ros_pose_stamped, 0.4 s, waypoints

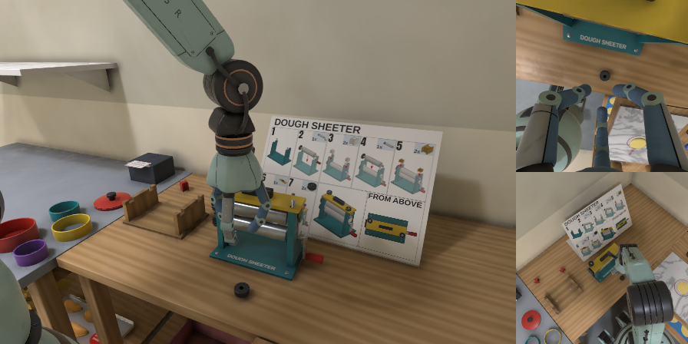R 270 -201 145, 0 1 -100, -33 -94 -1, 37, tips 0 -27 147, 23 14 146, -23 14 147. Base. Camera -133 -422 448, 84 37 -39, 40 -92 -2
pose: {position: {x: 0.2702, y: -0.2010, z: 0.1449}, orientation: {x: -0.986, y: 0.167, z: 0.001, w: 0.007}}
gripper: {position: 0.0374}
thumb: {thumb_x: 0.0000, thumb_y: -0.0267, thumb_z: 0.1469}
index: {index_x: 0.0231, index_y: 0.0136, index_z: 0.1463}
middle: {middle_x: -0.0228, middle_y: 0.0136, middle_z: 0.1465}
base: {forward: 0.0000, left: 0.0000, turn_left: 0.000}

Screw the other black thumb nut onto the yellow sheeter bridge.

pose: {position: {x: 0.2579, y: -0.2088, z: 0.0408}, orientation: {x: -1.000, y: 0.003, z: 0.001, w: 0.003}}
gripper: {position: 0.0376}
thumb: {thumb_x: 0.0000, thumb_y: -0.0267, thumb_z: 0.1470}
index: {index_x: 0.0231, index_y: 0.0137, index_z: 0.1462}
middle: {middle_x: -0.0231, middle_y: 0.0137, middle_z: 0.1466}
